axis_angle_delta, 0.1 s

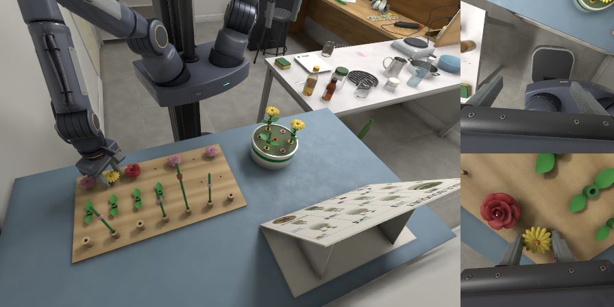R 343 -498 25, 0 0 -100, 57 -82 0, 45. L 297 192 351, 0 0 -100, 0 -100 0, 110. Camera 863 -456 632, -49 41 -76, 59 81 6

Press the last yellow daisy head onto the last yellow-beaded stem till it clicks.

right position: -0.1 0.0 0.8; rotation: -0.16 -0.72 -0.67 0.1; gripper: 3.5
left position: 0.0 0.0 0.0; rotation: -0.53 -0.85 -0.01 0.1
